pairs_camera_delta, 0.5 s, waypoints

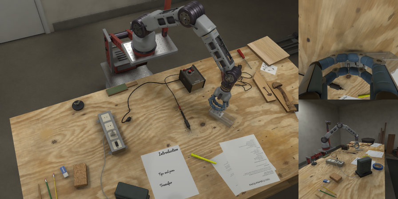R 391 46 1641, -17 69 70, 77 54 -35, 0, tips 18 -8 130, 18 6 130, -18 8 131, -18 -8 131. Camera 1380, 4 -59 -81

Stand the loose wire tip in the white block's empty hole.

position x=-3 y=+5 z=+2 rotation rx=-1.6 ry=-1.2 rz=+0.8 thumb thumb_x=+0 thumb_y=+0 thumb_z=+0 index index_x=+0 index_y=-1 index_z=-1 middle middle_x=+0 middle_y=-4 middle_z=-2 ring ring_x=+0 ring_y=+4 ring_z=-3
